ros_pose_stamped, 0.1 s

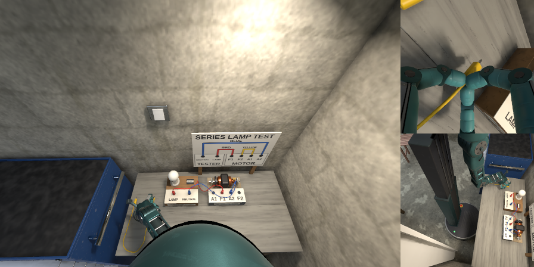R 406 276 34, 61 -2 -79, 37 -88 31, 3, tips 0 -11 136, 6 3 134, -10 6 135. Base. Camera 109 1 954, 67 1 -74, 1 -100 0
pose: {position: {x: 0.4059, y: 0.2758, z: 0.0338}, orientation: {x: 0.917, y: 0.230, z: 0.313, w: 0.090}}
gripper: {position: 0.0031}
thumb: {thumb_x: 0.0000, thumb_y: -0.0110, thumb_z: 0.1356}
index: {index_x: 0.0057, index_y: 0.0033, index_z: 0.1340}
middle: {middle_x: -0.0104, middle_y: 0.0060, middle_z: 0.1354}
base: {forward: 0.0000, left: 0.0000, turn_left: 0.000}

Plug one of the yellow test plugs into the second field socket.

pose: {position: {x: 0.4067, y: 0.2759, z: 0.0452}, orientation: {x: 0.917, y: 0.229, z: 0.313, w: 0.090}}
gripper: {position: 0.0000}
thumb: {thumb_x: 0.0000, thumb_y: -0.0075, thumb_z: 0.1341}
index: {index_x: 0.0037, index_y: 0.0023, index_z: 0.1329}
middle: {middle_x: -0.0054, middle_y: 0.0030, middle_z: 0.1324}
